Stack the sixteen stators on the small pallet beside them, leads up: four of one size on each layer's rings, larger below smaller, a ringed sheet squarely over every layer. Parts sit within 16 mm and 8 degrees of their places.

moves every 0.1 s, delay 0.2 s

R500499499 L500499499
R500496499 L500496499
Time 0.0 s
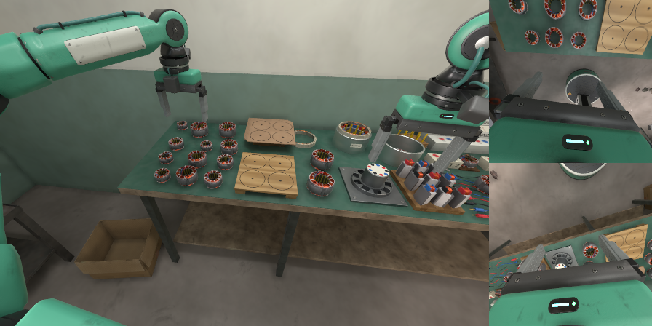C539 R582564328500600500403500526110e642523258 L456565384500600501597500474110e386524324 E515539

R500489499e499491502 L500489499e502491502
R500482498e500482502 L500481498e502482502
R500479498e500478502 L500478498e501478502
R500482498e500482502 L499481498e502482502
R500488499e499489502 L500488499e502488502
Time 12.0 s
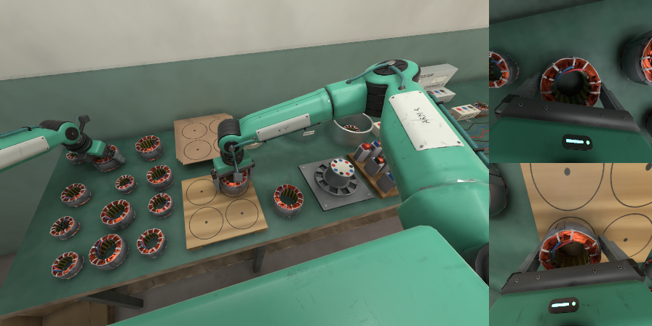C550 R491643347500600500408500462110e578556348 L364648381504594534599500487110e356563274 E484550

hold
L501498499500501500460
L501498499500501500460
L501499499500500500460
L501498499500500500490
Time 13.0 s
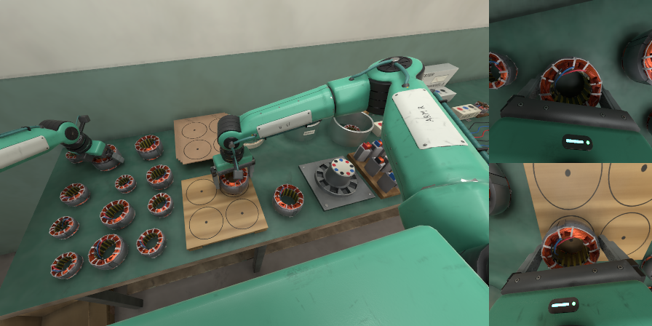C550 R491639347500600500408500462110e579553347 L365647380505594533599500486100e356562273 E484550

R515472494500499500500 L540457484501504500500e496479494
R526484491500495500500 L546471483501506500500e498484496
R538494487500491500500 L549480482500506500500
R545502484500488500500 L550485481500506500500
R548506482500487500500 L552490479501507500500
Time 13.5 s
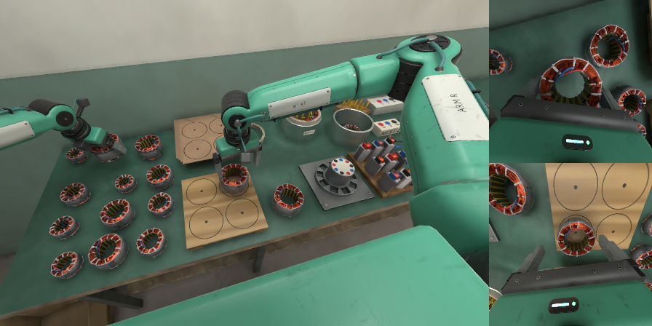C550 R497622345500600500409500459110e587544345 L381628373506594534598500481100e352551268 E484550

R547507482500487500500 L551492480501507500500e504495506
R547508483500487500500 L550493480500506500500e508495512
R545508484500488500500 L550494480500506500500e508496512
R541509485500490500500 L550495479500506499500e509497513
R532512487500493500500 L550494479501507499500e511497515
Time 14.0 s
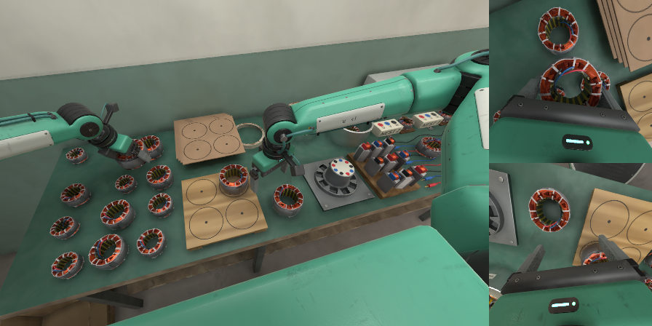C550 R522625336500600500422500438110e612547334 L407626363510594533595501469100e353548270 E484550

R520516491 L548494479501507500500e513497517
R509514495500499499500 L548495479500506500500e516498520
R503506498 L548496480500506499500e515496519
L549496479500506499500
R500499499500500500500 L549496478500506500500
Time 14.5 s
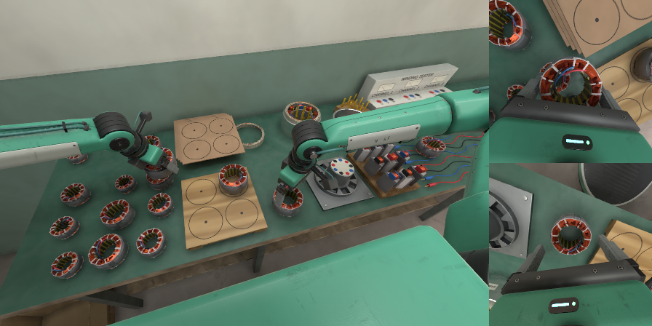C550 R536632331500600500429500430110e625551324 L434626353513594531591501459100e359546278 E484550

L544501480501505500500
L538509483
L526515487500501499500e516510516
L514517492e510510510
L504512496500501500500e505508505
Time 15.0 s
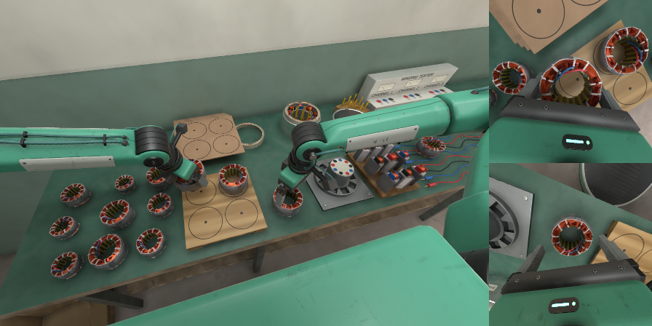C550 R536633331500600500429500430110e624551324 L459629343516594531587501451100e369548290 E484550

L500502497
hold
hold
hold
hold
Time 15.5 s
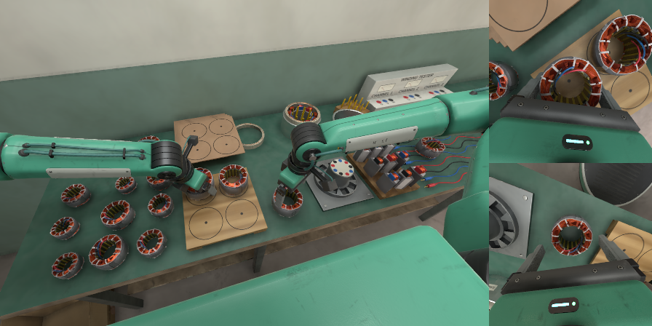C550 R536634331500600500429500430110e624551325 L463637341517594530586500450100e372553293 E484550

hold
L498495498
hold
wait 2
R499508499 L500501499
R499518499 L501508500
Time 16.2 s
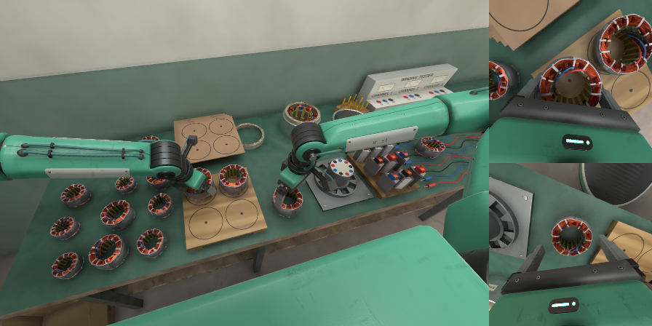C550 R536634331500600500429500430110e624551324 L463637341517594530586500450100e372553293 E484550

R499526499 L500509500
R499529499 L500505499
R500526498 L500500497
R500520498e492506506 L500501498500499500510
R500513498e495504504
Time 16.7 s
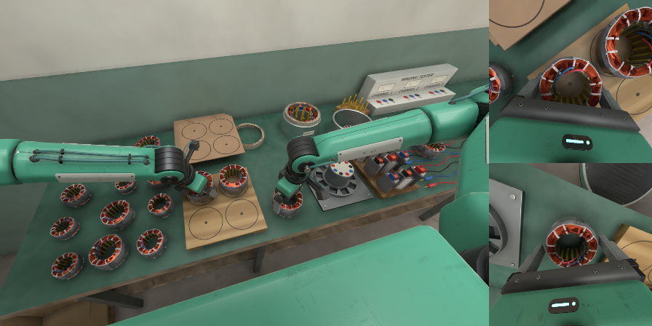C550 R535646331500600500429500430110e622556326 L463642341517594530586500450100e373556294 E484550

R499507499 L499500498500500500500
hold
L499501498
R500499499500499500460
R500499499500499500460
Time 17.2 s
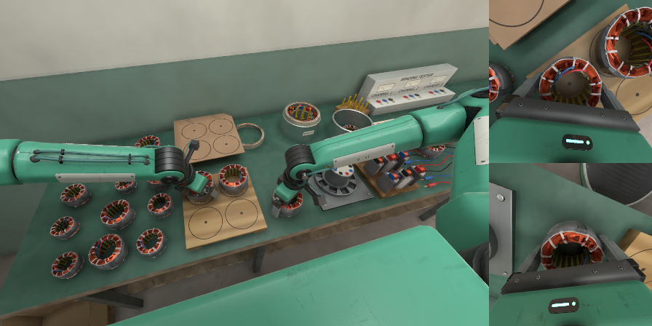C550 R535651331500600500429500430110e620559328 L463642342517594530587500450110e373556294 E484550

R500499499500500500460
R500498500500501500490
R500496500500501500490 L499497499
R498486499500500500490 L500482499
R494473498 L500465499e497476497
R483462494501500500500 L499456499
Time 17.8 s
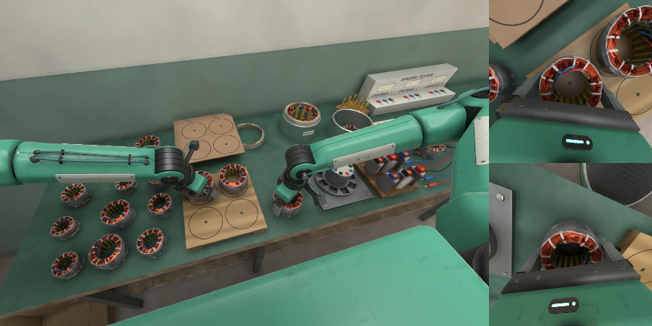C550 R535651331500600500429500429099e620558328 L463641342517594530587500450110e373555293 E484550

R472455490 L496457501
R463460487 L486467509500499500500
R459468487 L477479518500498500500
R457473487e455487524 L467491526500497500500e489497488
R457474487e453486522 L461499532500496500500e490502489
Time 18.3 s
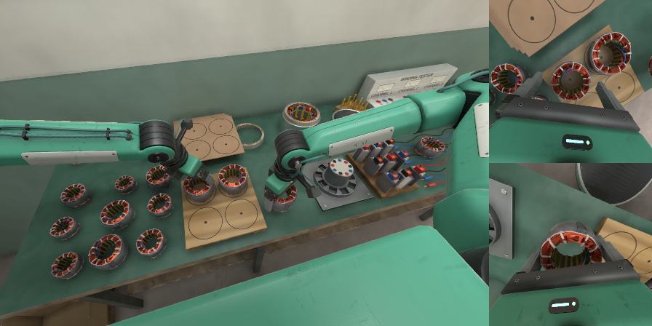C550 R524635328500600500429500429099e612552334 L460623344517594530587500450110e370545290 E484550

R461477486e456488518 L459503534500494500500e493505492
R466481487e461491514 L459505533500494500500e495507494
R474491490e468497510 L459505533500494500500e497510497
R481501493500500500500e475503508 L459504534501494500500e499509499
R490514496e485509505 L460504534501494500500
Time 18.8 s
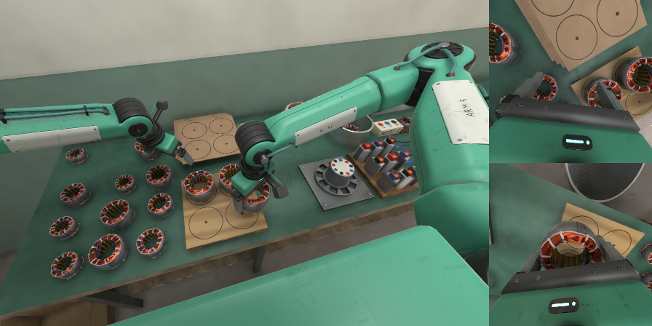C550 R503624321500600500429500429099e590546344 L441621361515594531591500458110e365544285 E484550

R497523498e493514503 L460504534501494501500
R501523500e497517502 L460504534501494501500e504506504
R502517499e499512501 L461504533500494500500e507512508
R501507499e500503500 L463505531500495500500e509515511
R500498499 L467507527501496500500
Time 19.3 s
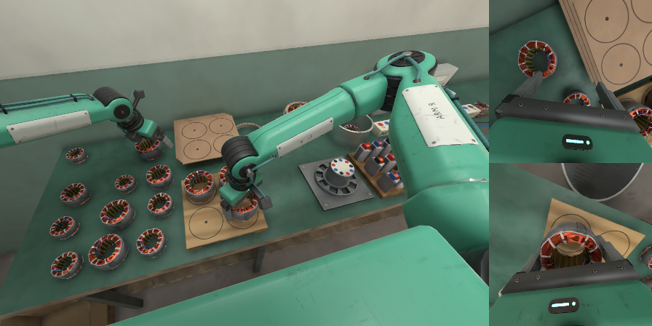C550 R498636319500600500429500429099e581554347 L415625383511594533595500470110e366550286 E484550

L476510519
L487515510
L495510504
hold
hold
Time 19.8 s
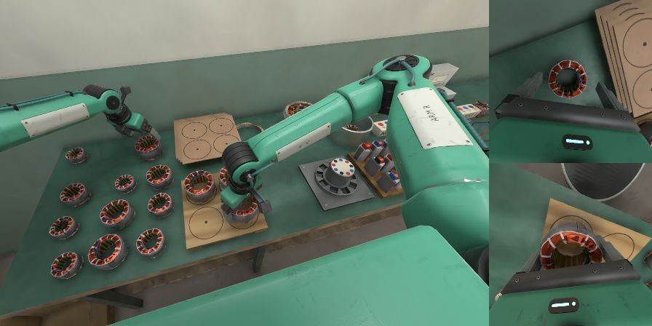C550 R498638319500600500429500429099e581553347 L402630394510594533597499474110e368556289 E484550

hold
hold
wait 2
L502499498
hold
hold
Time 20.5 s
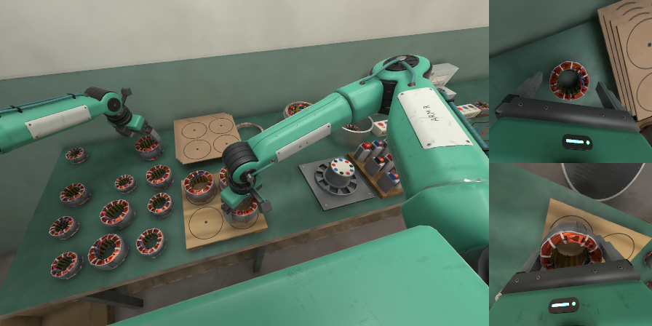C550 R498638319500600500429500429099e581553347 L402631394509594533597500474110e369556289 E484550

hold
R500502499 L500507499
R499508500501500501500 L500517498500500501500
R500509500 L500526498
R500505499 L500528499e508516507
R500500498 L500525498e507513505
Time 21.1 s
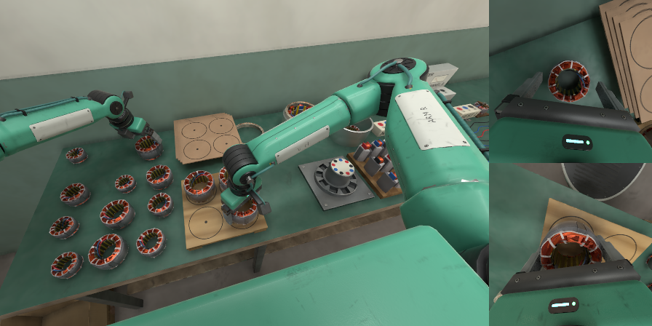C550 R498640320500600500429500429099e581555347 L402635394509594533597500474110e369558290 E484550

R500501499500500500511 L500519498
L500513498
L500507499
R501500499
L501500499
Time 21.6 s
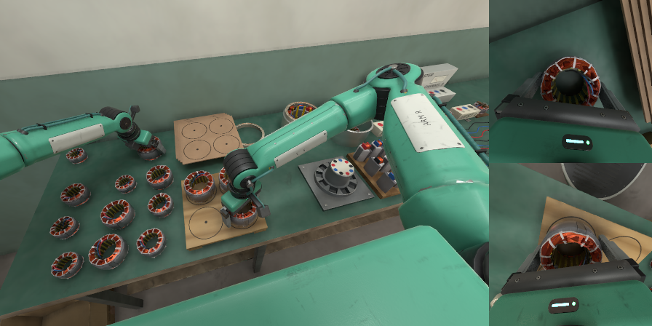C550 R497644320500600500429500429110e580557348 L402648394509594533597500474110e371565292 E484550

L501498499500500500460
L501498499500500500460
L501499499500500500460
L500499499500500500490
R500497499 L501496499500500500490
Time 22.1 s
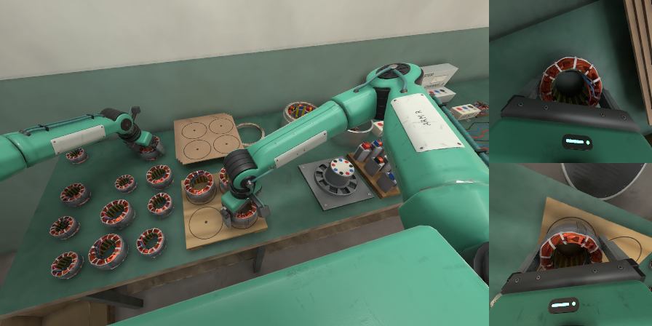C550 R497644320500600500429500429110e580557348 L402649394509594533597500474099e371565292 E484550

R500482499 L502484497500500500490
R501465499 L505469494
R502456499 L512454487e491473494
R503457500500501501500 L520446476501501500500
R503468506499507502500 L528455467501503500500
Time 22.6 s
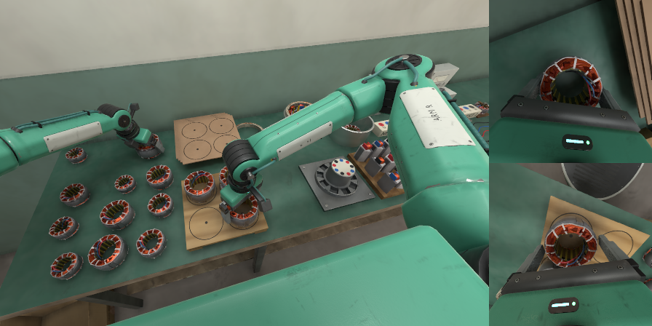C550 R498634319500600500429500429110e582553346 L404643391509594532597500474099e371563289 E484550

R503480512499513504500 L532467463500504500500
R502489513498517505500 L535478461500504500500e491486489
R502494511497518505500e517501494 L536481461501504500500e493487492
R502497509497518505500 L537483459501505500500e495489493
R502497508497518505500 L536483458500505499500e497490495
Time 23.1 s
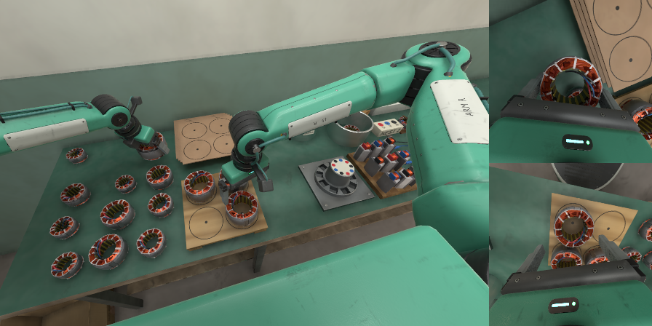C550 R498621325493600498416493445110e590546344 L419627373510594532595501469099e363550283 E484550

R502498508497518505500 L535484458500504499500e499491497
R502499508496518505500 L535484459501505500500e500491498
R501499508496518505500 L536484459501505500500e503491501
R502499508496518505500 L537484458500505499500e505490503
R502499508495517505500 L536484458500505499500e507492505
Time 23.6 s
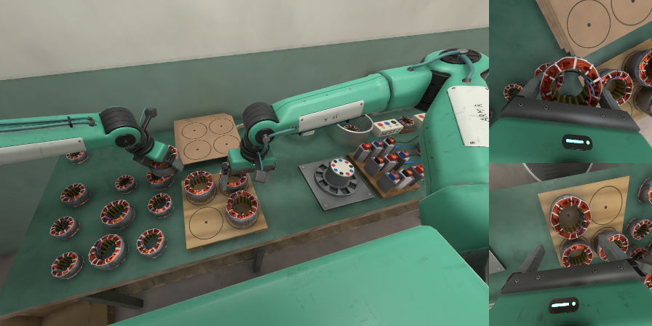C550 R499621330483598495404482478110e599548341 L438622351513594531592501460099e360545279 E484550

R501499508494517505460 L536484458501504500500e507491507
R501500508494517505460 L536485459501504500500e510491510
R501500508494517504460 L536485459500504500500e513491513
R502500508494517504460 L534488460500504499500e516493514
R501499509493517504468 L531493463e517496516
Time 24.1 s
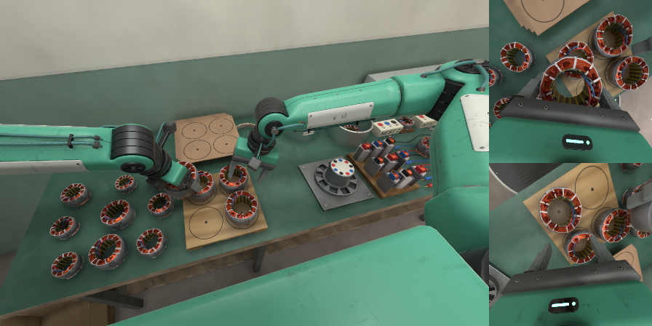C550 R500621336471595492405473516060e607552337 L459616327515594530588501453099e365539284 E484550

R501500508492517504500 L524504471500502500500e515504516
R501500508492517504500 L516516481e513513515
R501500509492517504500 L507529490e508522511
R500500509492517504500 L502534496e503526507
R501501507492516503500 L499530497e500524503
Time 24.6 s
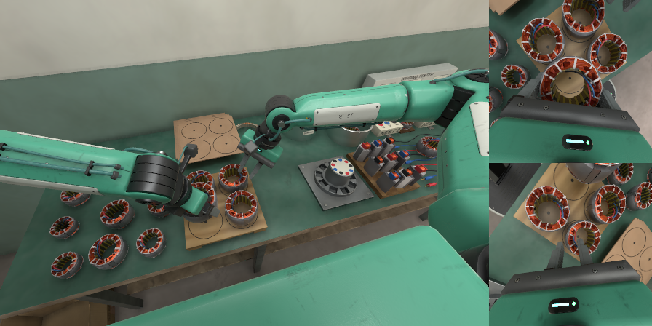C550 R500621341462592490416471547028e611555335 L470622314516594529587501450099e372542292 E484550

R501500507491516503500 L499521497e501516502
R501500508491516503500 L500508498
R501500508490515503500 L500498498
R501501508490515504500
R501500508490516504500
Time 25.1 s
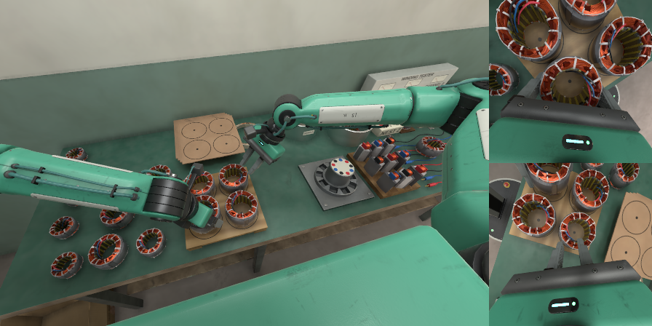C550 R501622346453587488437477574028e615557332 L470636314516594529587501450099e374553295 E484550

R501501507489516503500
R501501508489515503500 L499495498501500499500
R501501508489514503500
R500501507488514503500
R500500507488514502500
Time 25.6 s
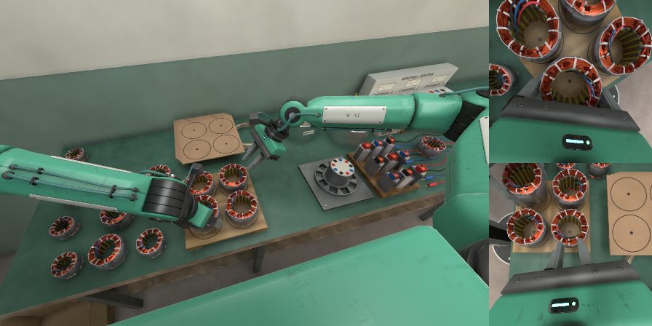C550 R502623351443581485463491592028e619560329 L470636314517594530587500450099e374553294 E484550

R501500508488514502500e501503499 L500495499
R501501508487514503500e501503499
R502502508487513503500
R501501507487513502500
R501501507487513502500
